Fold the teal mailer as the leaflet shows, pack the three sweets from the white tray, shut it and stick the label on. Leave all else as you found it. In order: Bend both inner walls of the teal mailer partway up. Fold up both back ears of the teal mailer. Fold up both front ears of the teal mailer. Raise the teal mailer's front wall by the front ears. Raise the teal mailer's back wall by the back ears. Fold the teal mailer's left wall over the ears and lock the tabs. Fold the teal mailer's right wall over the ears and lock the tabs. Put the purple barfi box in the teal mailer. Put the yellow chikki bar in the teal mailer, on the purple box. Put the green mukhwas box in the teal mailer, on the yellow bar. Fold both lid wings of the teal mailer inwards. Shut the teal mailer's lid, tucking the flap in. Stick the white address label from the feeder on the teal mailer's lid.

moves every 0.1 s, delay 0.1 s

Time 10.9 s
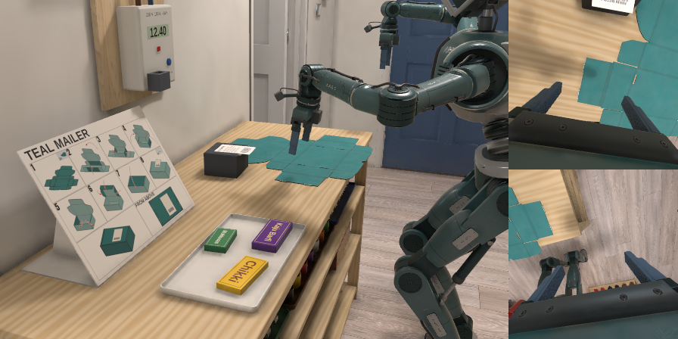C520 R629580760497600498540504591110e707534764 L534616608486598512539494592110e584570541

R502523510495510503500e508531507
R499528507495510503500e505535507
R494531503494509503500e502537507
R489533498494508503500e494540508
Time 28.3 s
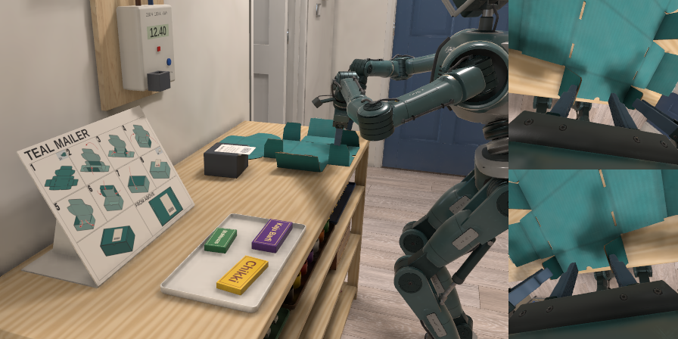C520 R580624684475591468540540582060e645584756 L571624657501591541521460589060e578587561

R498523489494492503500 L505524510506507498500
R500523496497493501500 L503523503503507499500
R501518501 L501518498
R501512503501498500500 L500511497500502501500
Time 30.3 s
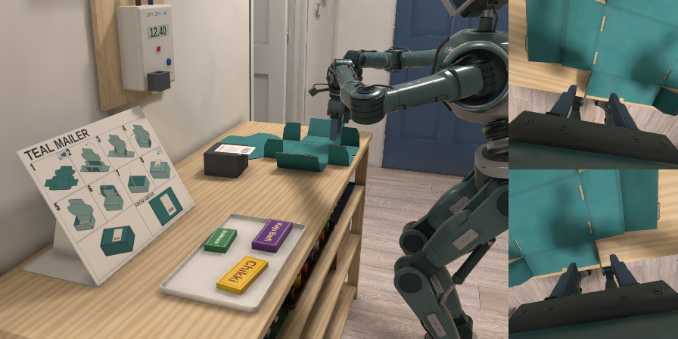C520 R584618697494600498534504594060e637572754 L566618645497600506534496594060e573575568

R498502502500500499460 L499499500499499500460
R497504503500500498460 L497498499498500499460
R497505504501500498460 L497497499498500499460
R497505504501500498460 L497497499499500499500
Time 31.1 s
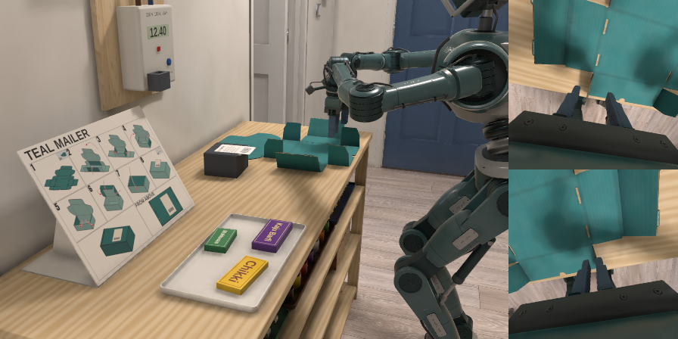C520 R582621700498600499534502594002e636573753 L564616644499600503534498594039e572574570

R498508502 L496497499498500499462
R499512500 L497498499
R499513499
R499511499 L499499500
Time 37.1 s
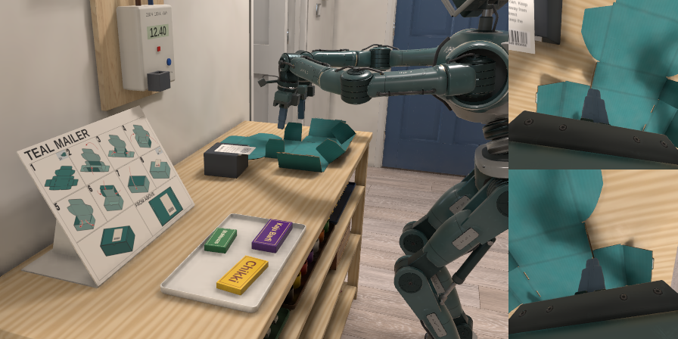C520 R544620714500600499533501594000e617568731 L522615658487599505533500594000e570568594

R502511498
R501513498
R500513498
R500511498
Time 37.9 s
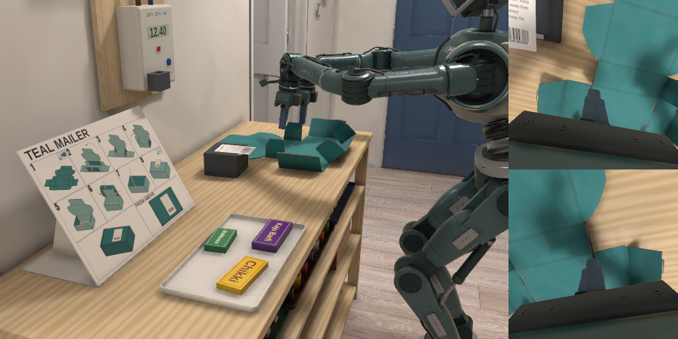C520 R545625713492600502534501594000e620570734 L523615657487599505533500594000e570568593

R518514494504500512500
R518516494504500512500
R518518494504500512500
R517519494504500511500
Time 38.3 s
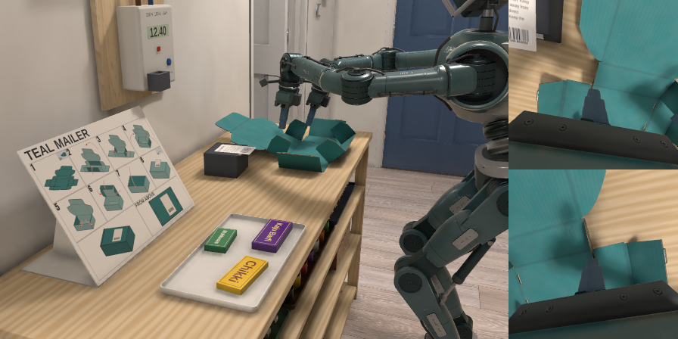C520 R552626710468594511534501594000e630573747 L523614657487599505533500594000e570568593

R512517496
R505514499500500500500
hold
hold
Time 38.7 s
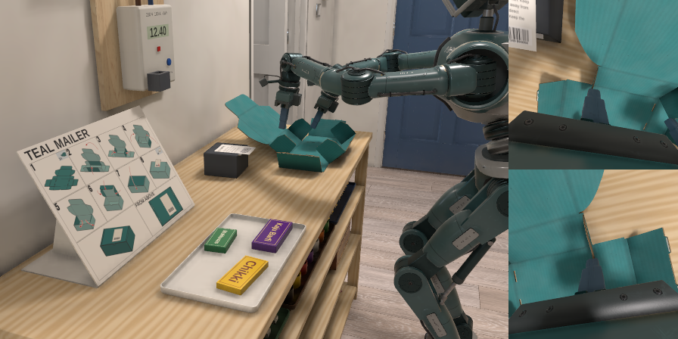C520 R554627709462591513534501594000e633574750 L523614657487599505533500594000e570568593

hold
hold
hold
L498502501
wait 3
L496509501
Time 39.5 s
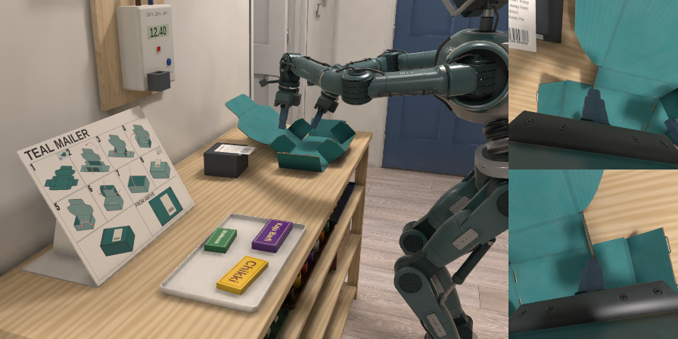C520 R554627709462592513534501594000e633574750 L523615657487599505533500594000e570568593

L494516502
L495518501
L498514501
L500511501
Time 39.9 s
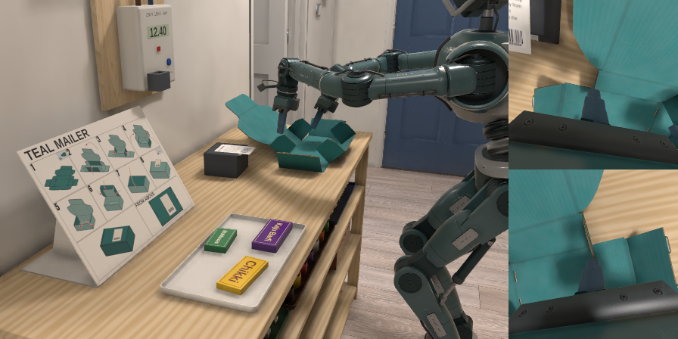C520 R554627709462592513534501594000e633574750 L521619658487599505533500594000e571570594

R501511500 L502511500
R504510499500499499500 L506512498
R508508498501500501500 L512512496
R515503497501500504500 L516513493
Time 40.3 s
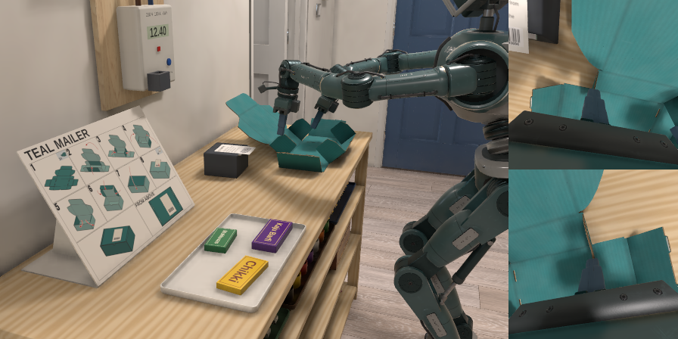C520 R555628709461591513533501594000e633574750 L522620658486599506533499594000e571571593

R518495496502499505500 L519514492
R512483497500492498500 L521516491
R504476497498485488500 L521518492e501507484
R502474498497479482500 L520518492
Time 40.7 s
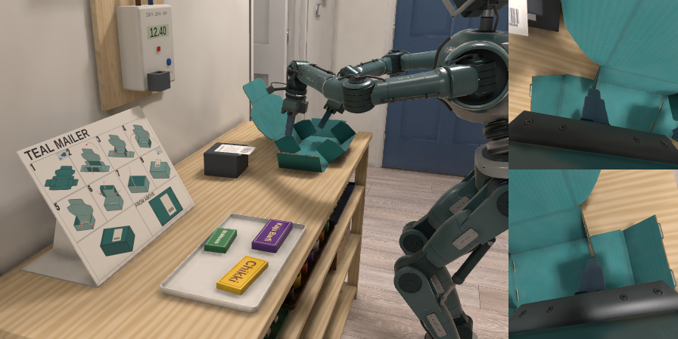C520 R561624707459591511527500596000e637572753 L530621655486599506534499594000e571573585

R504476496498474482500 L518518493
R507484497501471487500e495484498 L517518494
R509492496503468491500 L515518494
R511498496503466493500 L509517495
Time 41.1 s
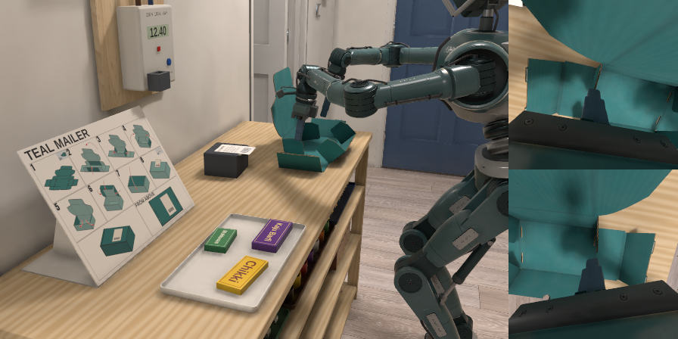C520 R564615706478598500489498599000e635565753 L538624653486599505534500594000e571575580

R511499496503465494500 L504515497
R512499496504465494500 L501514498
R512499496504465494500 L501515498
R511499496504465494500 L501515498499500498500
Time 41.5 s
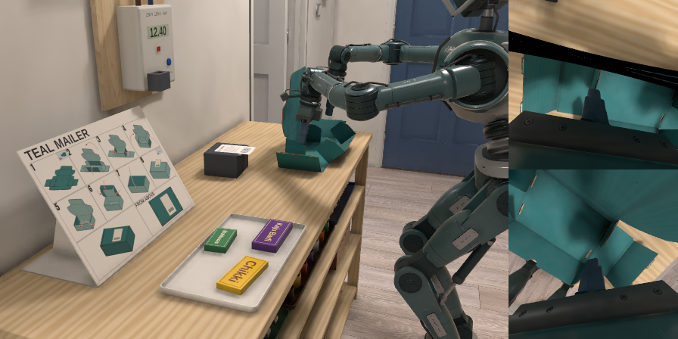C520 R569614705486599496447496585000e635565753 L539625652485599506534499594000e571576579

R511499497504466494500
R511499497504467494500e496493497
R510499498504469494500
R506500499502480496500
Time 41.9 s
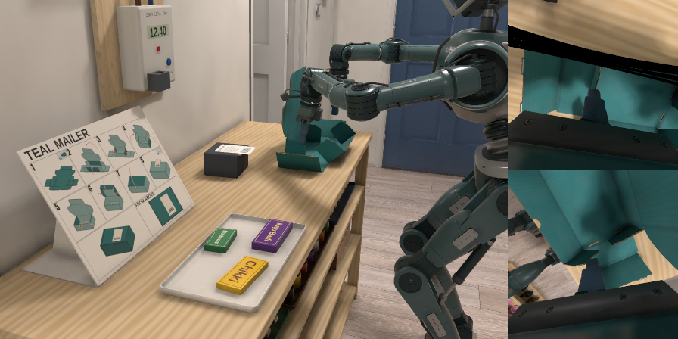C520 R574613703497600498410498544000e633562751 L539625652485599506534499594000e572576579

hold
hold
hold
hold
R498501500
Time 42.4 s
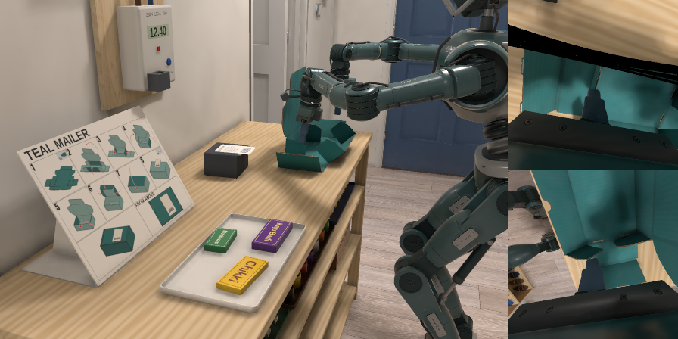C520 R576613703499600499406500533000e633562751 L539625652485599506534499594000e572576579

R497502500
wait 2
R498501500
hold
R498501500500500500540
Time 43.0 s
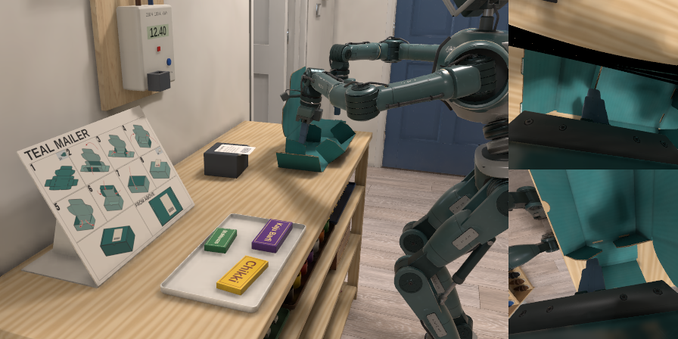C520 R575613702499600499406500533000e633563751 L539625652485599506534499594000e572576579

R499503500500500500540
R500506500500500500540
R501507501500500500536
R501507501
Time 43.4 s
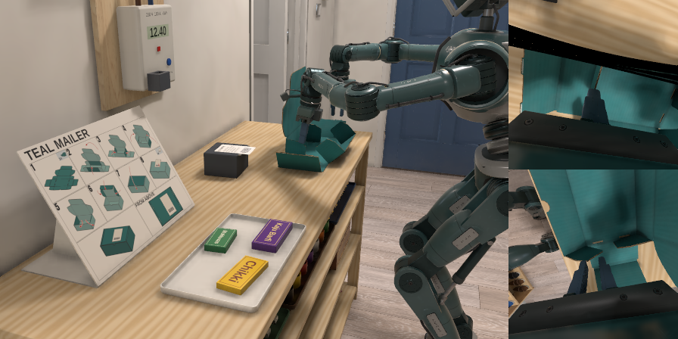C520 R576615702499600499406499533025e633563751 L539625652485599506534499594000e572576579

R501507500
R501507500
R501507501
R500507501500500499500
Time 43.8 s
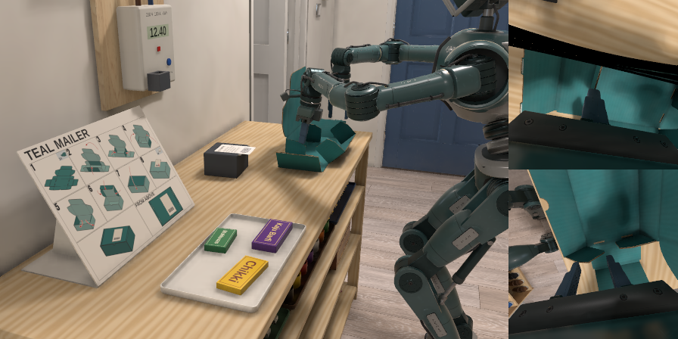C520 R577617702499600499406499533048e634564752 L539625652485599506534499594000e572576579

R500508500
R499509500
R499509500
R498508501
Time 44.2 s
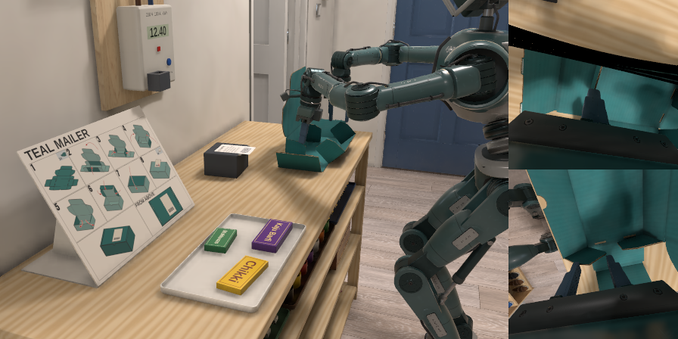C520 R577620702500600499406500533048e634566752 L539625652485599506534499594000e572576579

R494506502
R489505503
R483506504
R480508505
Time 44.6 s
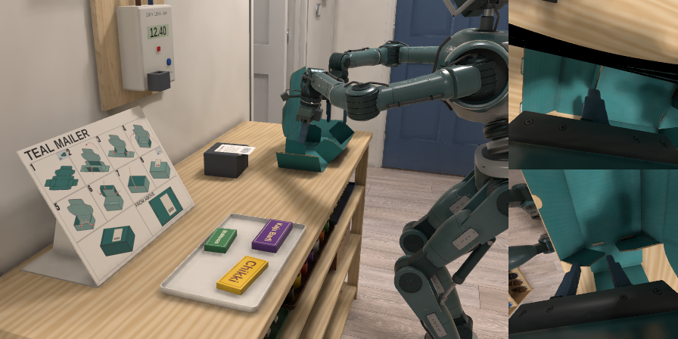C520 R575621703500600499406500533048e633566751 L539625652485599506534499594000e572576579

R479510506
R479512506
R479514506
R482516505
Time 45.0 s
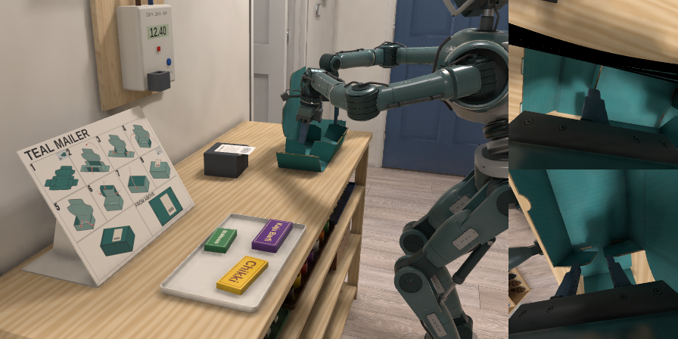C520 R565623706500600499406500533047e628567746 L539625652485599506534499594000e572576579

R488517503
R495517501
R499518499
R501519499
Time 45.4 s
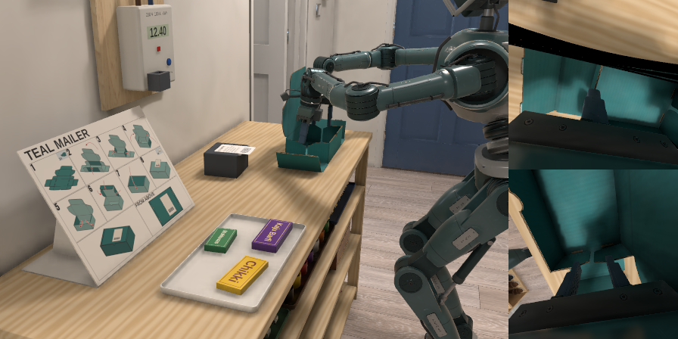C520 R562625707499600499406499533045e627568744 L539625652485599507534499594000e572576579

R501519499
hold
R502519499
hold
L501513498498500498540
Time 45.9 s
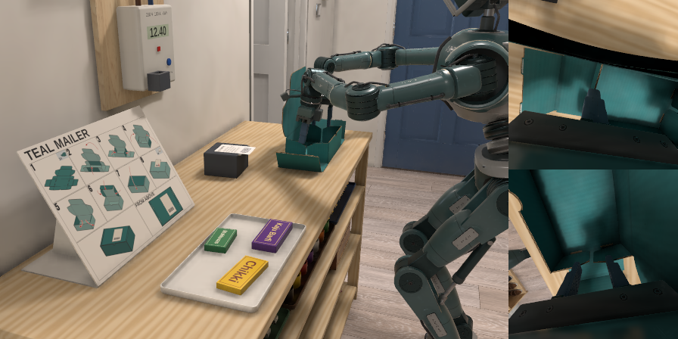C520 R562625707498600500406498534045e627568745 L539625652485599507534499594000e572576579

L498504499499500499540
L495494499500500501540
L491485497502500503540
L488482488502500504540
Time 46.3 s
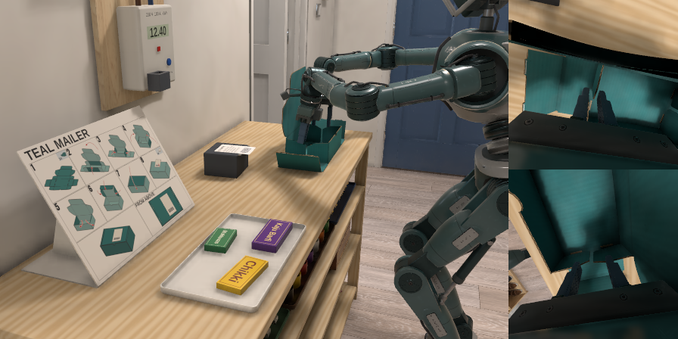C520 R562625707498600500406498534044e627568745 L538622651482598507534499594025e571575577

L486490473503500504535
L484498462504500503500
L484503456504500503500
L485504457504500503500e513498458
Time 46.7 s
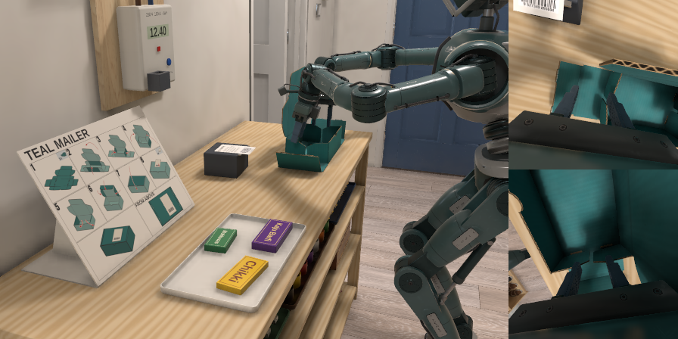C520 R562625707498600500406498534045e627568745 L533620637477596512534496594061e575574562

Re500504499 L485504457503499503500e515496459
L484503456503499502500
L485504457504500502500
L486506460504500503500
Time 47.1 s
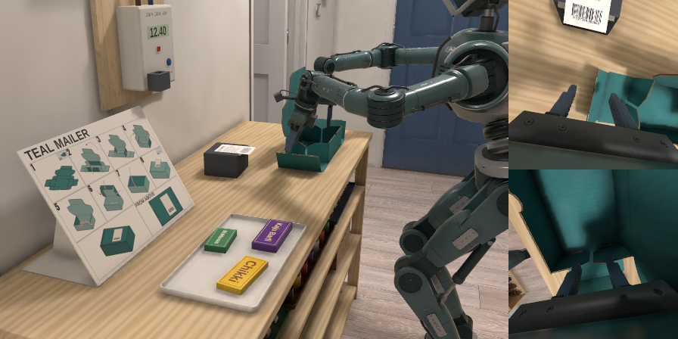C520 R562625707498600499406498534044e627568745 L528620621473595517533493594060e579573550

L490513473
L494521487
L497526497
L499525501
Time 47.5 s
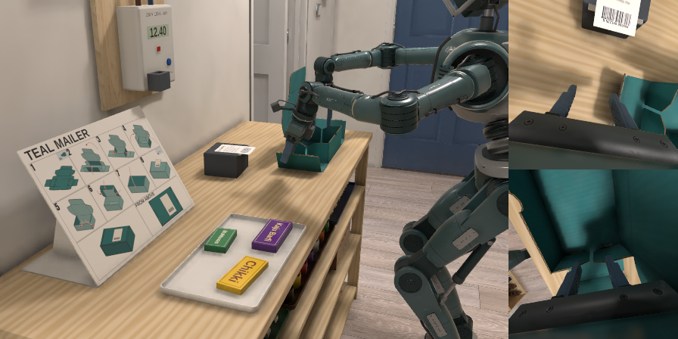C520 R562625707498600499406498534045e627568745 L525627611471594519534491594060e585575541

L503513512501500499500
L507500524502500499500
L511498535505500498500
L513504537507500497500e493505513
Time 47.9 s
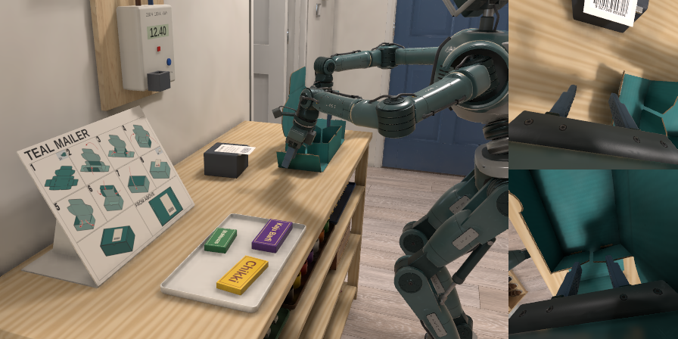C520 R562625707498600500406498534045e627567745 L527629617471593521533489594060e584577543

L508515524503500499500e495506511
L501523506496500501500e497506508
L497526495492500503500
L496523493490500503500
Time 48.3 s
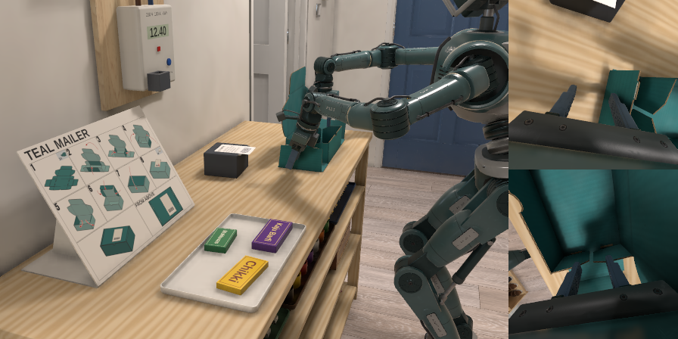C520 R562625707498600500406498534045e627568745 L529637624471593521533490594060e582580548

L498516498492500502500
L499508504495500501500
hold
hold
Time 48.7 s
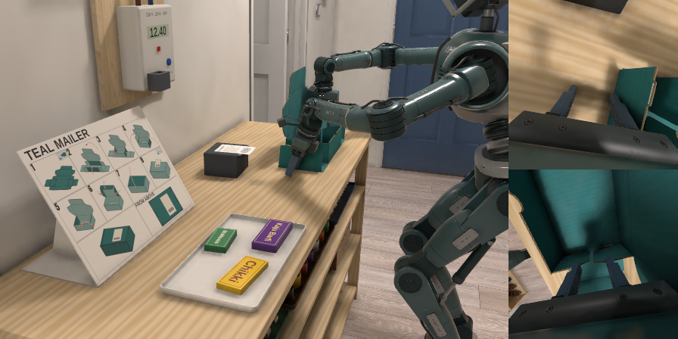C520 R562625707498600500406498534045e627568745 L529640623469594513533498594060e581581551

L499502503
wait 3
L499501503501500500500
L500498503507500498500
L500494504513500495500
L501487507517501493500
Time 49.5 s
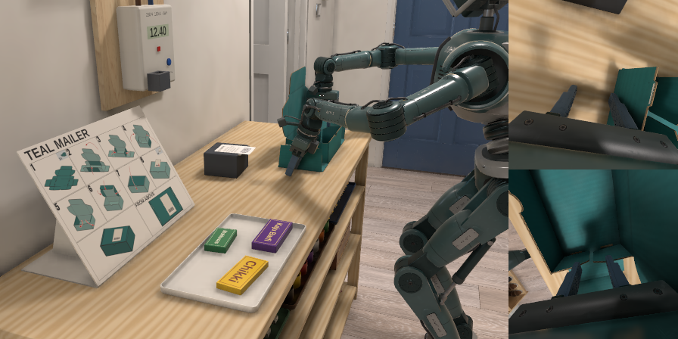C520 R561625706498600499406498534045e627568745 L529640623470594518533492594059e582581548

L502483512518500493500
L505480517519500493500
L507480523520500493500
L509482529521500493500
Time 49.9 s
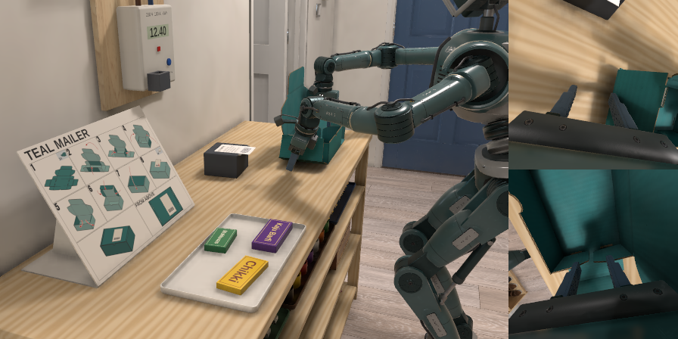C520 R561625706498600500406498534048e627567745 L530633626477590538531469590059e585581545

L511485533520500492500
L512488537520501492500e500508504
L513490540518501493500
L512492538509500497500
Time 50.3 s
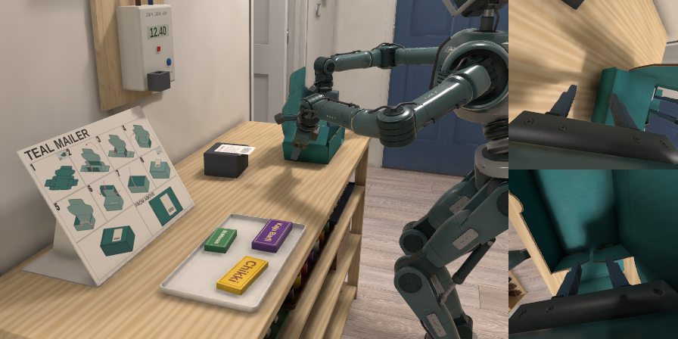C520 R561625706498600499406498534045e627568745 L536626641487575565527439575060e585584545

L511494534498500501500
L509497528489500504500
L507501523484500505500
L504505516482500507500
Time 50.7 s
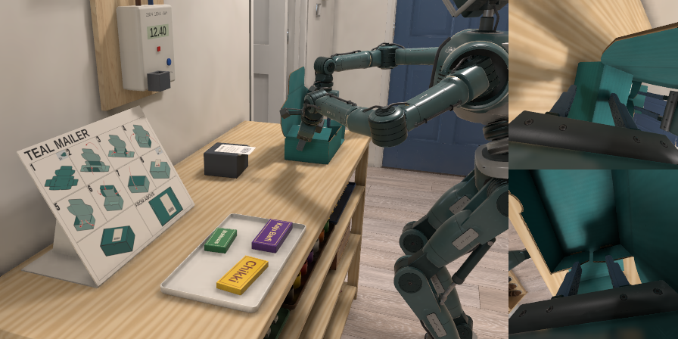C520 R561625706498600499406498534045e627568745 L540623653486576564527441576060e581584552

L502508509481500507500
L500512505480500507500
L499515503480500507500
L499517502481500507500
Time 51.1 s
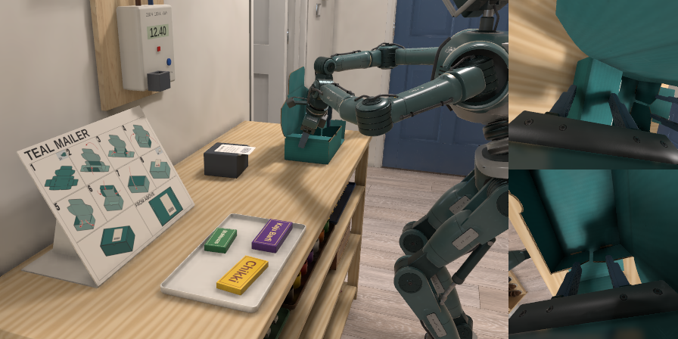C520 R561625706498600500406498534045e627568745 L541626657478588541532466589060e576581564

L500517502483500506500e493494527
L499512502489500503500
L499506501495500501500
hold
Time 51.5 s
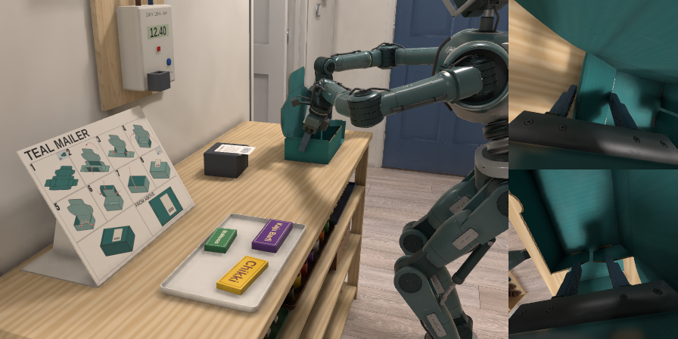C520 R561625706498600499406498534045e627568745 L542631658471593521534490594061e573579574

hold
R501510500 L497507499499500503460
R499503500 L496513498497500507460
R499501499 L496515495496499509460
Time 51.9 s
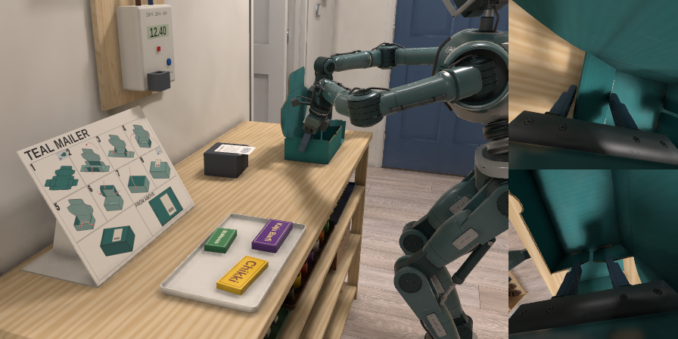C520 R561625706499600499406499534047e626567744 L541633657468593519534493594054e573580574

R499502499 L496512494497499509460
L496509494500500508500
L496508493502500506500
L497508494501500504500
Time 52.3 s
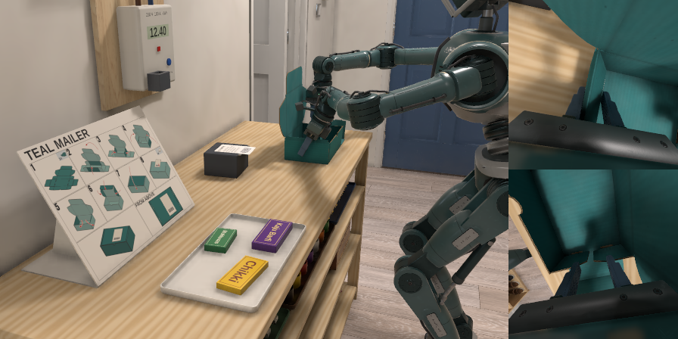C520 R561624706499600499406500533048e626567744 L539636654456588515533500594023e574581572

L497508495499500501500
L498510496
L498514496499500500500
L498518496
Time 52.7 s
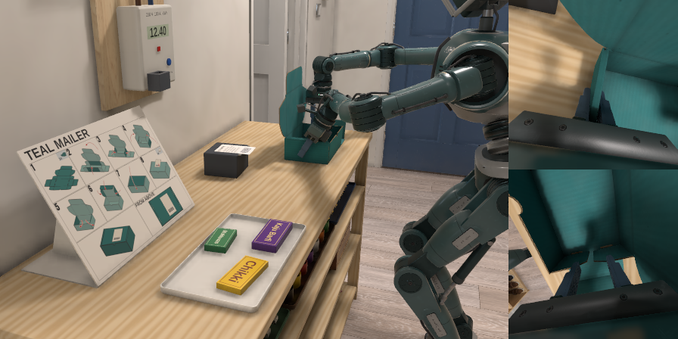C520 R561624706499600499406500533048e626567744 L539638653454587516534501594012e574582571

L498520496498500499497
L498522495
L498524496
L497523496
